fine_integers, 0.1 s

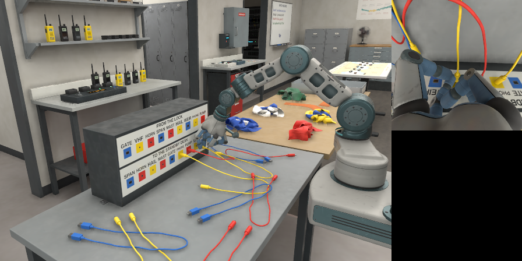R 674 -99 79, 45 3 -89, 59 74 32, 25, tips 0 -25 127, -23 0 99, 0 19 156, -16 0 155. Base. Camera -8 963 571, 54 -78 -31, -83 -56 -2
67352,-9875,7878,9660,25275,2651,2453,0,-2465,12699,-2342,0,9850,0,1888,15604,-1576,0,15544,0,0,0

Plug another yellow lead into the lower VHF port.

68086,-9843,7867,9664,25256,2653,992,0,-2469,12700,-2338,0,9839,0,-97,14472,78,0,14591,7,0,3
